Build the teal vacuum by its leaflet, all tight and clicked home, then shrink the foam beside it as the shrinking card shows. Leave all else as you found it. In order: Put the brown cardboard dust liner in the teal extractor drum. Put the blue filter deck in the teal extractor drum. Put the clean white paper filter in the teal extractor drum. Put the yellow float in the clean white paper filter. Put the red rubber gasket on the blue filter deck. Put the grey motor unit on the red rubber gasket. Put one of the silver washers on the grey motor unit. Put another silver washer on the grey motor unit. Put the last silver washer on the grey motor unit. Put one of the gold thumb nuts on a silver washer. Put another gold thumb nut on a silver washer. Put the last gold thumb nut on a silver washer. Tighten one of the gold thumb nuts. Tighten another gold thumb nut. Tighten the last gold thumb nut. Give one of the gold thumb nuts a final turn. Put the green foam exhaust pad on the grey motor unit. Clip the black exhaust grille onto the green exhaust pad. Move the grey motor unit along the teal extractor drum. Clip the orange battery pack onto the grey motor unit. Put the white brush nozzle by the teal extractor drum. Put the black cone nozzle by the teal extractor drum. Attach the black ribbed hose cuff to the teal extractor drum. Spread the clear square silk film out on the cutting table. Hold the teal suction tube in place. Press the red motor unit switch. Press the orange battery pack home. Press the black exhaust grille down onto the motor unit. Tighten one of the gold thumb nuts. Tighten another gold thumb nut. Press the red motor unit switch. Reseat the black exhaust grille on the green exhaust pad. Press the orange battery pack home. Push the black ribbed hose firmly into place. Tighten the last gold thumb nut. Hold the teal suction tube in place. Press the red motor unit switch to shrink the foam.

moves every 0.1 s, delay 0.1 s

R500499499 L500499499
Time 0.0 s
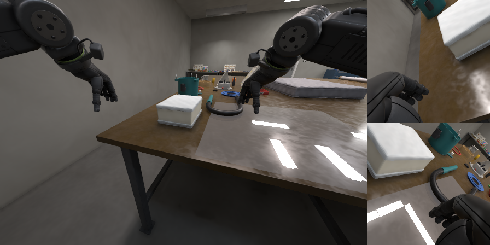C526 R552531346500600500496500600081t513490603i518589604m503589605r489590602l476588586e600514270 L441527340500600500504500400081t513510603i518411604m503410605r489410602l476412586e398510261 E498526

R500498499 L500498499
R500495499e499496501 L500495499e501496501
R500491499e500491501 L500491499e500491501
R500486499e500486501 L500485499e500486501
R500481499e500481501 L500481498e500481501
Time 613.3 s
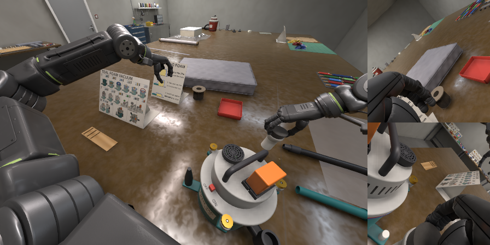C543 R568572317496600507403495523036t512513604i519561605m504562605r491536547l482535542e616542242 L480554378516597520439526425038t512486604i520435605m505435606r492466555l482467550e400536308 E528543

R431493518497474498500e457478557
R446511514498480498500t504539486i498478493e465490543
R464530509499487499500e478505528
R483546504e492518514
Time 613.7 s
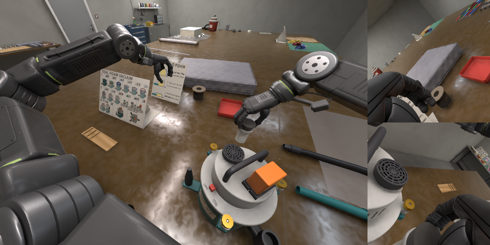C543 R550572323498600503400498500036t512513604i519561605m504562605r491536547l482535542e606536256 L480554378516597520439526425038t512486604i520435605m505435606r492466555l482467550e400536308 E528543

R495556500501497500500e500528507
R500560498e503530503
R501561498e502531503
R500561498
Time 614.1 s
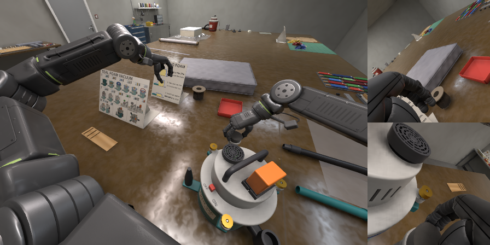C543 R547591324498600503400498496036t512513604i519561605m504562605r491536547l482535542e604544260 L480554378516597520439526426038t512486604i520435605m505435606r492466555l482467550e400536308 E528543

R500557498
R500540498
hold
hold
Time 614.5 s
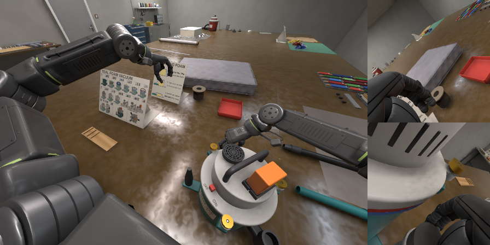C543 R547609324498600503400498495036t512513604i519561605m504562605r491536547l482535542e604554260 L480554378516597520439526425038t512486604i520435605m505435606r492466555l482467550e400536308 E528543

hold
hold
hold
hold
Rt503539486
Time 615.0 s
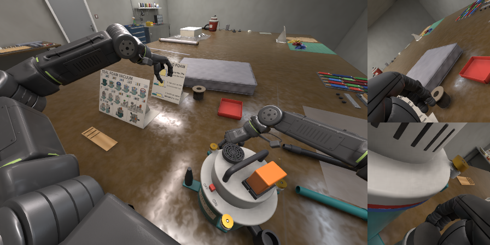C543 R547609324498600503400498496036t512513604i519561605m504562605r491536547l482535542e604555261 L480554378516597520439526425038t512486604i520435605m505435606r492466555l482467550e400536308 E528543

R501499498
hold
hold
hold
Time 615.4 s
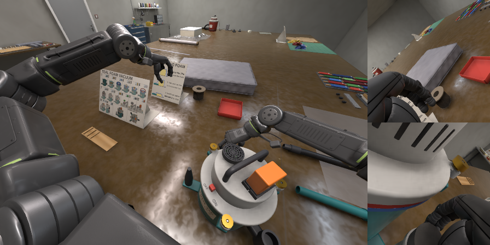C543 R547609323498600503400498496036t510513604i519561605m504562605r491536547l482535542e604555260 L480554378516597520439526425038t512486604i520435605m505435606r492466555l482467550e400536308 E528543

R502503498500500501500
R504506498
R504508498501500501500
R503507498t506539487
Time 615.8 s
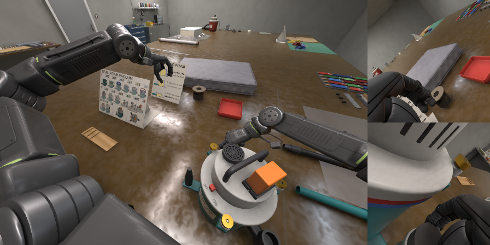C543 R548611323497600504400497496036t510513604i519561605m504562605r491536547l482535542e605556260 L480554378516597520439526425038t512486604i520435605m505435606r492466555l482467550e400536308 E528543

R502507498
R501507498
R501509499
R501511499t507539486
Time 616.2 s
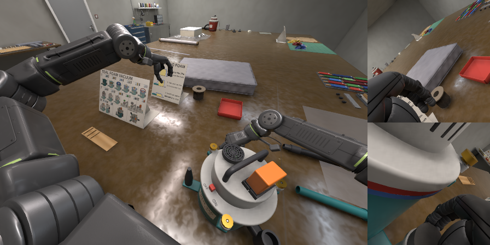C543 R548613323497600504400497495036t510513604i519560605m504562605r491536547l482535542e605558260 L480554378516597520439526425038t512486604i520435605m505435606r492466555l482467550e400536308 E528543

R501513499
R500514498
R500513498
R500510498
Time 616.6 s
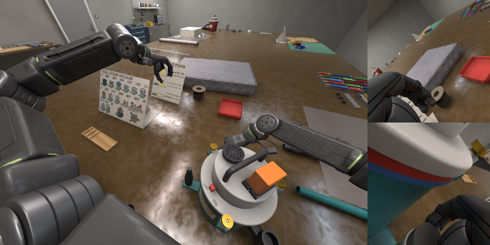C543 R549618323497600504400497496036t511513605i519561605m504561605r491536547l482535542e605560260 L480554378516597520439526425038t512486604i520435605m505435606r492466555l482467550e400536308 E528543

hold
hold
hold
Rt504531492i498484496m500484494
Rt501511499i499494499m501494498
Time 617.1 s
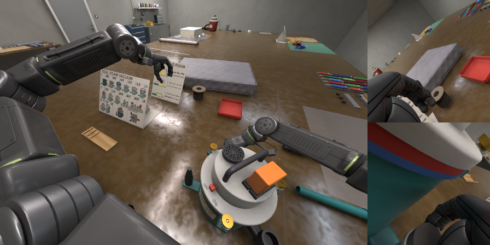C543 R549620323497600504400497495036t511513605i519561605m504561605r491536547l482535542e604562260 L480554378516597520439526425038t512486604i520435605m505435606r492466555l482467550e400536308 E528543

Rt500499500i500501500m500501500
Rt500499500i500501500
Rt500499500i500502500m500502500
Rt500498500i500502500m500503500
